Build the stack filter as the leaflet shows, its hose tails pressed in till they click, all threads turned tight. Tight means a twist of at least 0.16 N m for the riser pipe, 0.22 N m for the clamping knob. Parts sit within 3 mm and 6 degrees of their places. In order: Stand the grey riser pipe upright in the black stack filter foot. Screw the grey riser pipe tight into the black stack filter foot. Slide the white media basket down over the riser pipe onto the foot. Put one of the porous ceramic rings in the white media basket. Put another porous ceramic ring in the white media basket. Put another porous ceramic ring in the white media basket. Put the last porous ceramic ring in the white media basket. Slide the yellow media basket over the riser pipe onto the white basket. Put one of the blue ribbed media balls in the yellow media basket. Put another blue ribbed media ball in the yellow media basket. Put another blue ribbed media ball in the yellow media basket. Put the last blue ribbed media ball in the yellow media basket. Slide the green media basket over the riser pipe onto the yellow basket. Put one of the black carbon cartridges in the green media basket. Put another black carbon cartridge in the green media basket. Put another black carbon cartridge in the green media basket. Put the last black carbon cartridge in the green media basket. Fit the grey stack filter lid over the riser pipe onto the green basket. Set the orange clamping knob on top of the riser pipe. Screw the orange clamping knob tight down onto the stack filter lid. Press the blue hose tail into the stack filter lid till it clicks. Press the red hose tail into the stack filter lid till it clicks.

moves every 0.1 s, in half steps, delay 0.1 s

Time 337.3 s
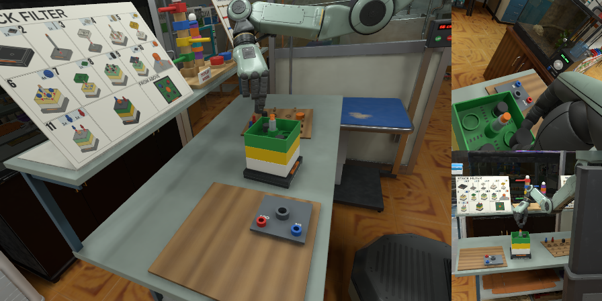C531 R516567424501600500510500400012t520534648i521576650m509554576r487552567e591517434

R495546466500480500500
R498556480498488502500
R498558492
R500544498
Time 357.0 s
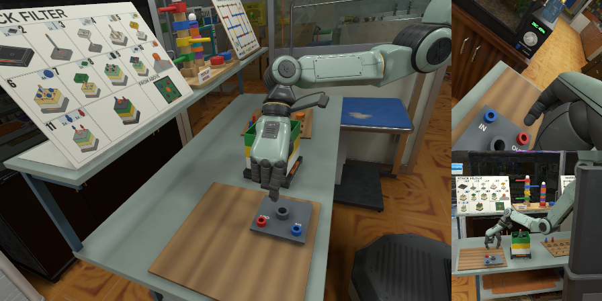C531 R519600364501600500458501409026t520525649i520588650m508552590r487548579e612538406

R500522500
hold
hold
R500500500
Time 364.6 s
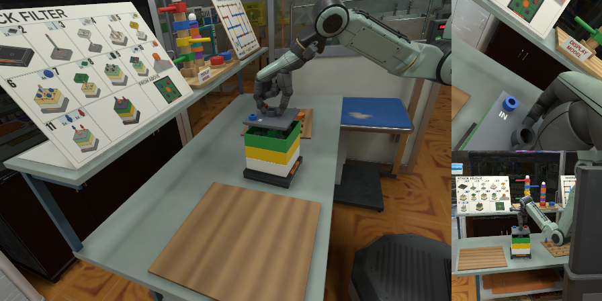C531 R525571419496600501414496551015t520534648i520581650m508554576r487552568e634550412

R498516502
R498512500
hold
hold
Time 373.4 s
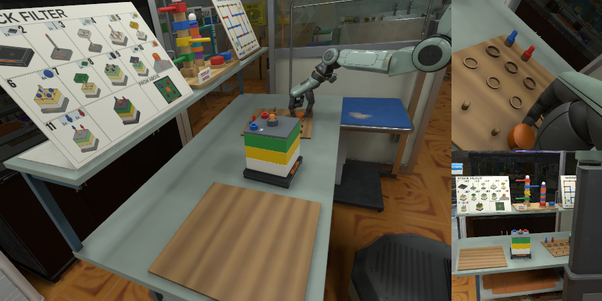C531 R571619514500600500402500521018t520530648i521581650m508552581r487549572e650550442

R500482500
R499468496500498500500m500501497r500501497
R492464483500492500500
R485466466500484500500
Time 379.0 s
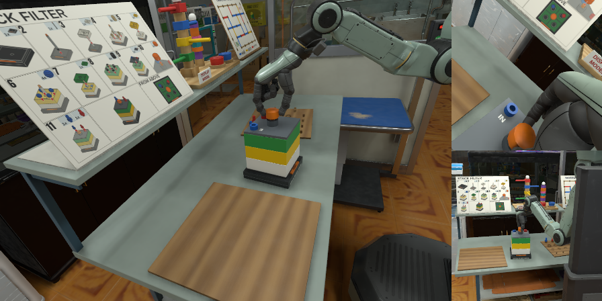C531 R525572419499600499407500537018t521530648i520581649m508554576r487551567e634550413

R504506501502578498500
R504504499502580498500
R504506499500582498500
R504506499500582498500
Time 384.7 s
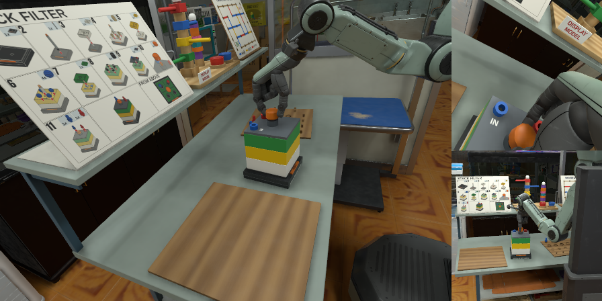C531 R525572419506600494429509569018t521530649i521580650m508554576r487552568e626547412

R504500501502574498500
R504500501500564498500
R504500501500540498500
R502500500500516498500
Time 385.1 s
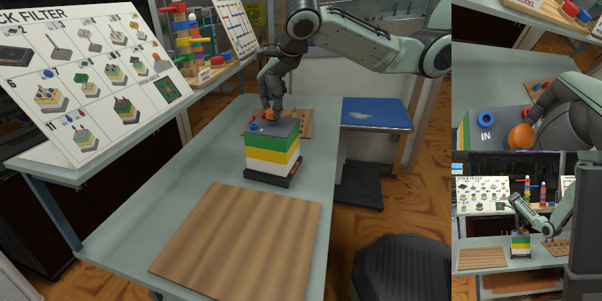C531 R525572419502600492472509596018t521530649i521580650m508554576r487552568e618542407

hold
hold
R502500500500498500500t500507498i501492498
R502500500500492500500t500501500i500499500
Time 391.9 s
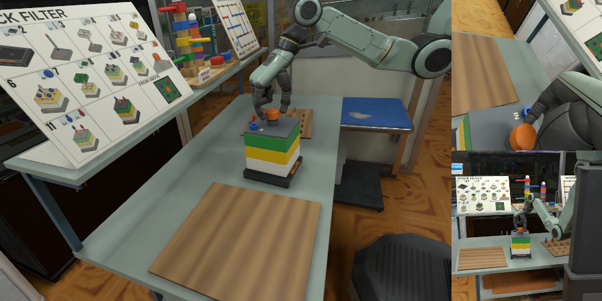C531 R525572419508600504406509467027t519524649i520588650m508553588r487549579e627547420

R500500500500420498500
R500500500500418498500
R500498498498418498500
R500498498498420500500t500503500i500498500
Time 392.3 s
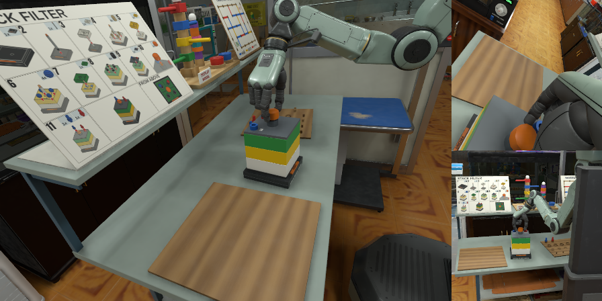C531 R525572419505600508443510418028t519524649i520588650m508553589r487549580e617541425

R502500500500428500500t500505499i500496499
R502500500500444498500t500501500i500499500
R500498500500470498500t500503500i500497500
Rt500504500i500497500
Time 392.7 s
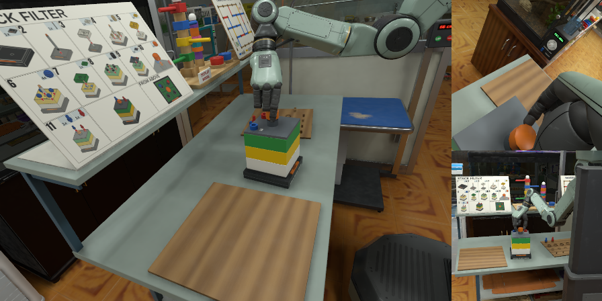C531 R525572419501600509487509401024t520527649i520586650m508553589r487549580e606533427

Ri500496500
Rt500499500i501496500
Rt500499500i500496500
Ri500496500
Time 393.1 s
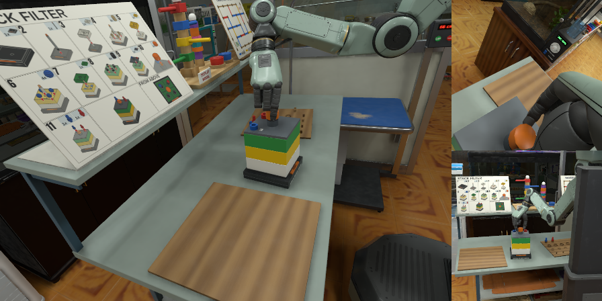C531 R525572419501600509488509401021t519528649i520582650m508553589r487549580e605532428

Rt500504499i500498499
Rt501509498i501494498m500500498r500500498
Rt501514497i501490497m500500496r500500496
R500500500500508500500i502489498
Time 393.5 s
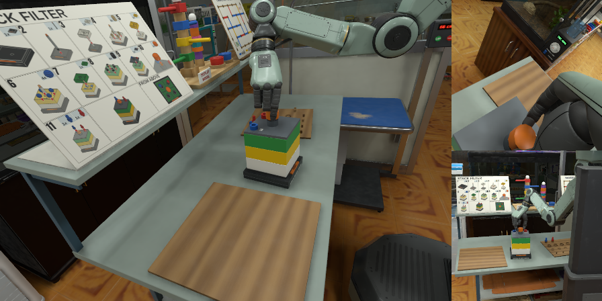C531 R525572419501600509488509401019t519529648i520580649m508553588r487549579e605532428

R500500500500530500500m500500496r500500496
R500498500500554500500m500500496r500500497
R500498500500572502500t502512498r500500497
R500500500500580502500m500500496r500501497
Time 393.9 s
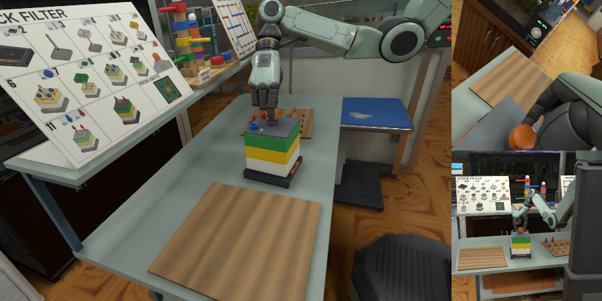C531 R525572419505600508453509412018t518529648i521580650m509553582r487549573e613538426

R500500500500582500500
R500500500500582500500m500500496r500501497
R500500502502580500500
R500500502502578500500t503511498i501489497m500501497r500501497
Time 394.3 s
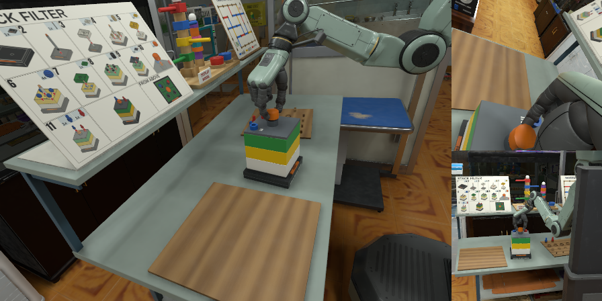C531 R525572419508600504415509449018t518530648i521580650m509553579r487550570e621544423

R500500502502576502500
R502500502502574502500
R502500502502576500500m500500499r500501499
R500500502502576500500
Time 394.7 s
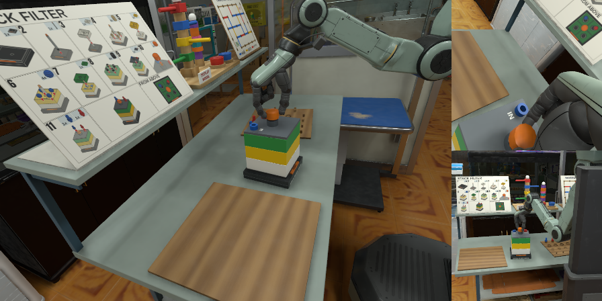C531 R525572419509600500400509504018t519530648i521581650m509554576r487551568e628547418

R502500502502576500500
R502500502502578500500
R502500502502578500500
R502500502502578498500
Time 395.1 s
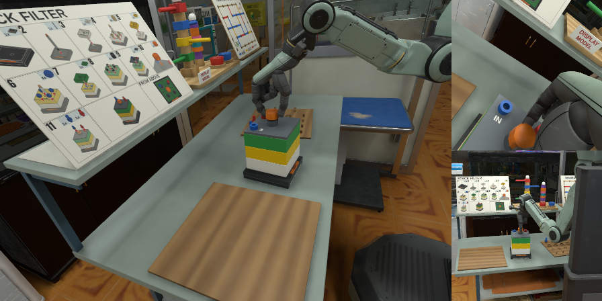C531 R525572419507600495419508558018t520530649i521581650m509554576r486552567e628547413

R502500502500580498500
R502500502500574500500
R504500499502564500500
R502500500502540498500
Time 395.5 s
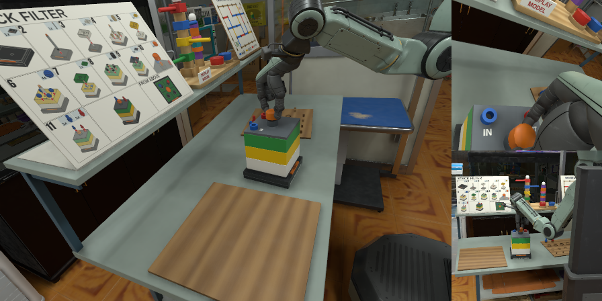C531 R525572419503600492463508593018t520530649i521581650m509554576r486552567e620543408

R502500500500516498500
hold
hold
R502500500500498500500t501509498i501490498
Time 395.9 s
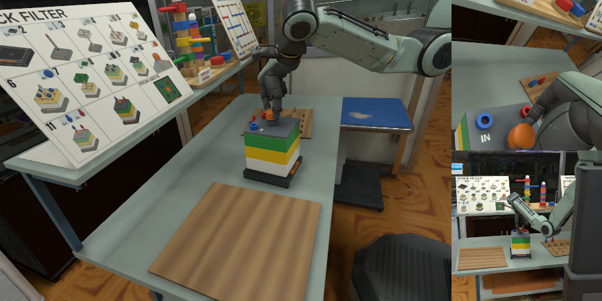C531 R525572419502600492476508597018t521530649i521581650m509554576r486552567e616541407

R500500500500492500500t500504499i500496499
R500500500500472500500t499500500i500501500
R500500500500450500500t500499500
R500500500500432500500
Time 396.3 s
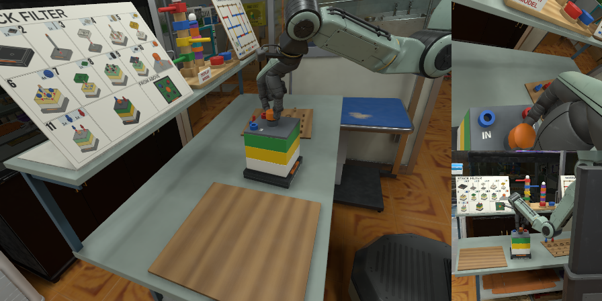C531 R525572419503600493462508592020t521529649i520582650m509554576r486552567e618542407

R500500498498422500500t500499500i500501500
R500498498498420500500t500498500i500501500
R498498498500422500500t499495500i500504500m500499503r500499502
R498500498500422500500t499496500i500504500m500499507r500498506
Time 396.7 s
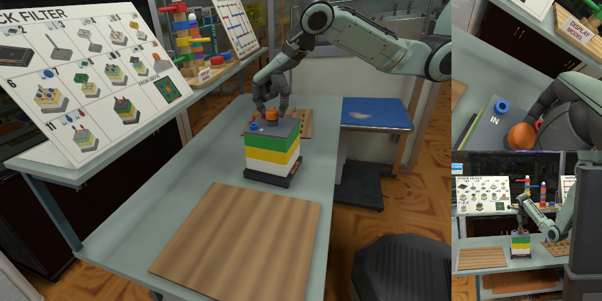C531 R525572419508600496418509556023t521528649i520585650m509554576r486552568e626547412

R500500498498424500500r500499506
R502500498498426500500m499500507r500499507
R500500500498426502500m499500507r500499506
R500500500498424500500r500499505
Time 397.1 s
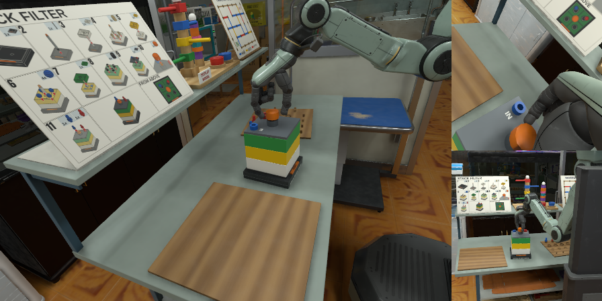C531 R525572419509600501400509502027t520524649i520588650m508553584r487550575e629548417

R500500500500424500500r500499503
R500500500500422500500m500500502
R500500500500420498500
R500500500498420498500
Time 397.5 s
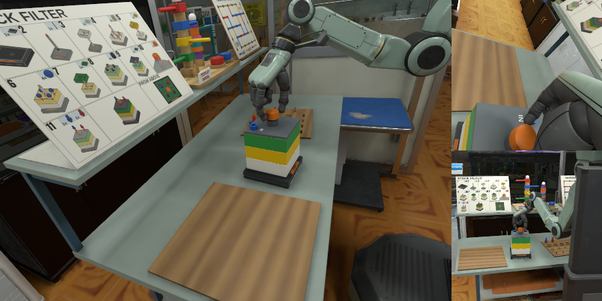C531 R525572419507600506416509446027t520524649i520589650m508552589r487548579e624545422

R502500498498418498500
R502500500500418498500
R502500500500424498500t500502500i500497500
R502500500500434498500t500504500m500500499
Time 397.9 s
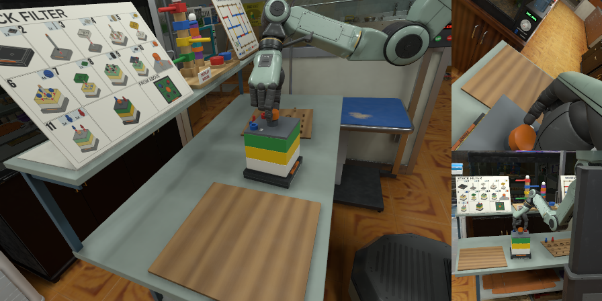C531 R525572419503600509463509408027t520524649i520589650m508552589r487548579e612538426

R500498500500456500500t499500500i499500500m500500501
R500498500t499502500i499498500
Rt500504500i500495500m500500501
hold
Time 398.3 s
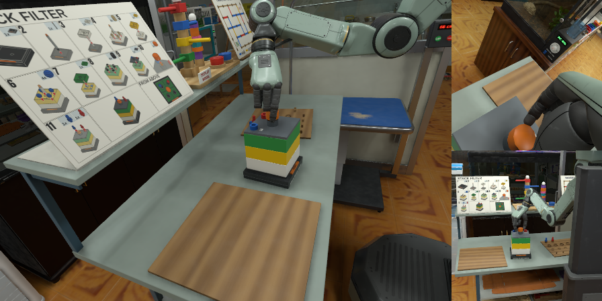C531 R525572418501600509488509401024t519526649i519587650m508552590r487548579e605532428

Rt500499500i500495500
Rt500499500i500495500
Ri500495500
Rt500502500i500498500
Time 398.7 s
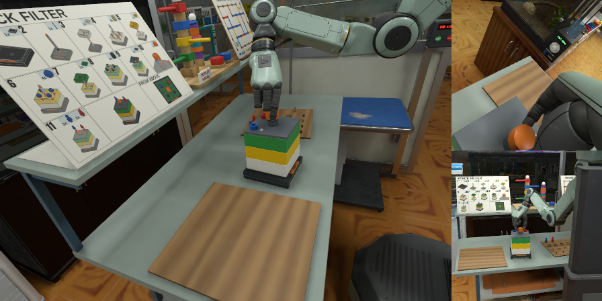C531 R525572418501600509488509401021t519527649i520581650m508552590r487548579e605532428

Rt501508499i501495499m500501498r500500499
Rt501513497i501490497m500499496r500500496
Rt501514497i502488496m500500496
Rm500500496r500500496
R500500500500518500500t501513498i502486497m500500496r500500497
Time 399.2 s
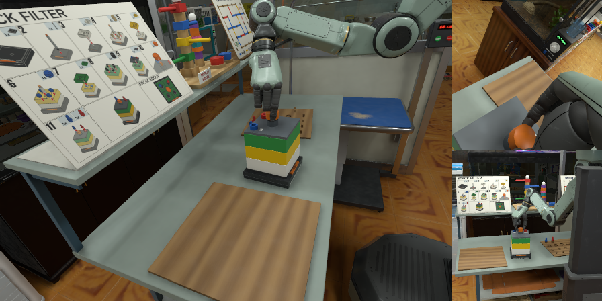C531 R525572419501600509488509401018t519529648i520580650m508552586r487548576e605532428

R500500500500542500500m500500496r500500497
R500498500500564500500i502487497m500500496r500501497
R500500500500578500500
R500500500500582500500t503514497m500500496r500501497
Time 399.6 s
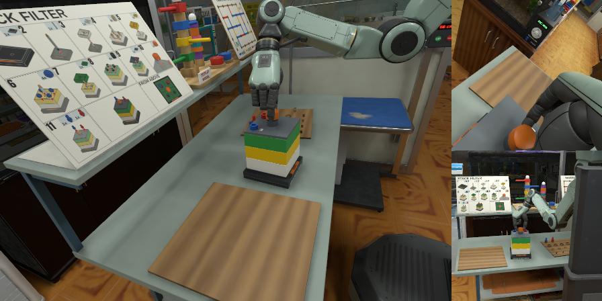C531 R525572418505600508453509412018t518529649i521580650m508552581r487549572e614539426

R500500502500582502500
R500500502500582502500t504514497m500501497r500501497
R500500502500580500500
R500500502502576500500
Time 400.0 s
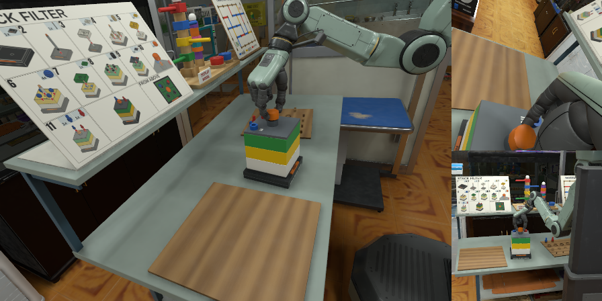C531 R525572419508600504414509449018t518529649i521580650m508552577r487550569e623544422

R500500502502576500500i501487497m500501499r500502499
R502500502502574502500
R502500502502574502500
R502500502502576500500
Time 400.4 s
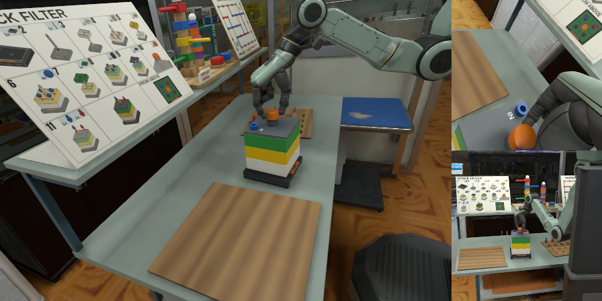C531 R525573419509600500400509503018t519530649i520581650m508554576r487552567e629548417

R502500502502576498500
R502500502502576498500
R502500500502578500500
R504500499502580500500
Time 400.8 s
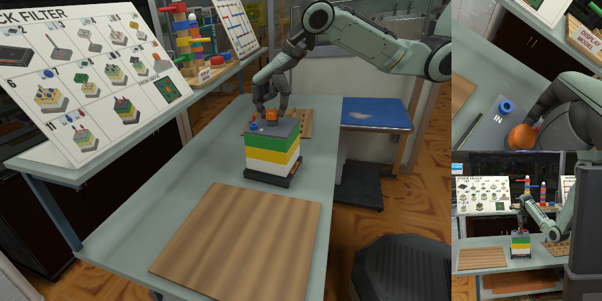C531 R525572419507600495418509557018t519530649i520581650m508554576r487552567e627547412

R504500501500576498500
R502500500500570498500
R502500500502556498500t501508499i501491498
R502500500502528498500t500502500i500498500
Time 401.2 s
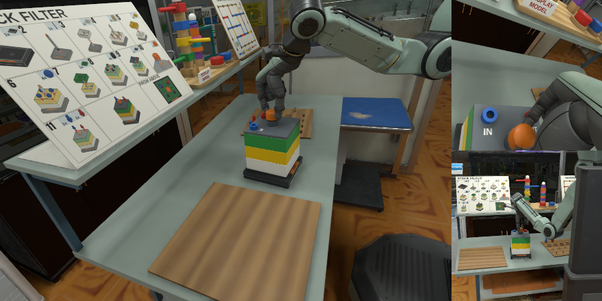C531 R525572419503600492462509592018t520530649i520581650m508554576r487552567e619543408

R502500500500500498500t500499500i500501500
R502500500500470500500
R500500500500444500500t500499500i500501500
R500500498500428500500
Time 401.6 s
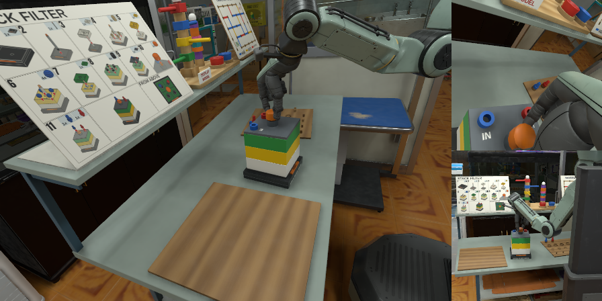C531 R525573419504600493460508591021t520528649i520583650m508554576r487552567e621544408

R500500498500422500500t500496500i500503500
R498500498498422500500t500495500i500505499m500499505r500498504
R498500498498422500500t500496500i500505499m500500507r500497508
R500500500500422500500i500502500m500500507r500497508
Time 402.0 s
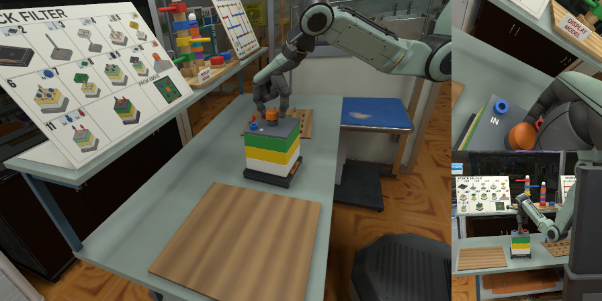C531 R525573419508600495420509560025t520525649i520586650m508554577r487552568e627547412

R500498500498424502500m500500507r500499507
R500498498498426500500i500499500m500499506r500499505
R500500498498426500500m500499505
R498500498498424500500m500500502
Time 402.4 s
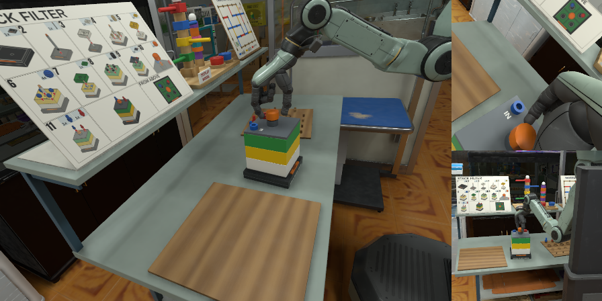C531 R525573419509600501401509506028t520524649i520589650m508553587r487549578e629548417

R500500500498424500500m500500502r500500501
R500500500500422500500
R502500500500420498500
R500498500498420498500
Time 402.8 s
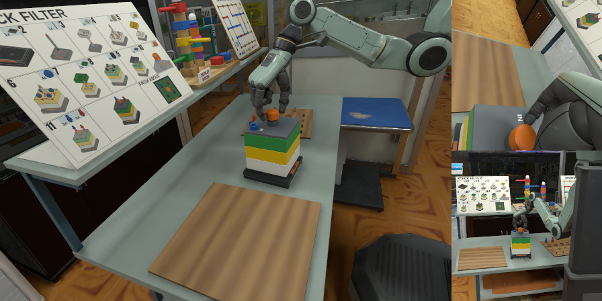C531 R525573419507600506414509450028t520524649i520588650m508552589r487548580e623545422

R500500500498418498500
R502500500500418498500t500502500i500499500
R502498500500426500500
R500498500500436500500t500506499i500495499m500500498r500500498
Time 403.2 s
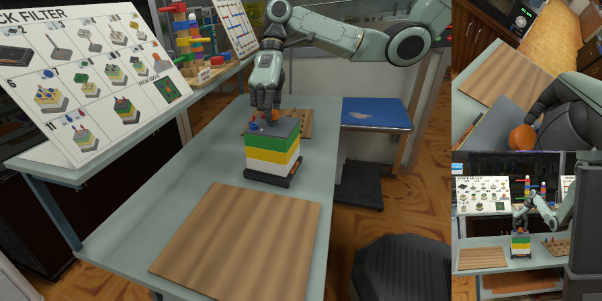C531 R525573418504600509459509409027t520524649i520588650m508552590r487548580e612538427

R502500500500462498500t500503500i500498500m499500500r500501500
R502500500500488498500t500505500i500496500r500500501
Rt500499500m500500501r500500501
R500498500500500500500i500496500
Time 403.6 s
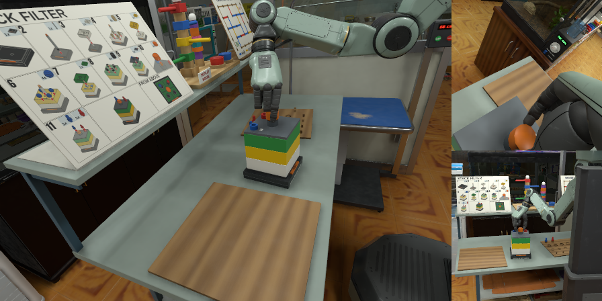C531 R525573418501600509488509401022t520527649i520586650m507552589r487549579e605532428

Ri500496500
R500500498i500496500
Ri501496500
Ri501495500
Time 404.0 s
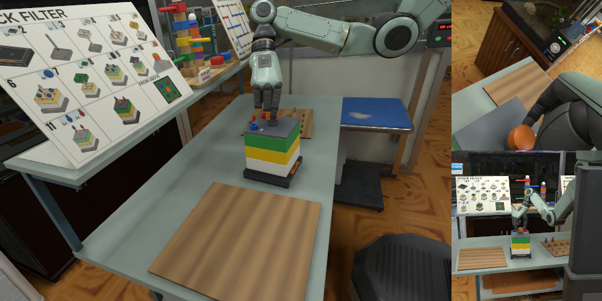C531 R525572418501600509489509401022t520526649i520581650m508552589r487548580e605532428

Rt500502500i500499500
Rt500507499i500495499m500500498r500500498
Rt500508499i500494498m500500496r500500496
R500500502500502500500t500506499i500495499
R500500500500524500500t501507499i501494499m500500496r500500496
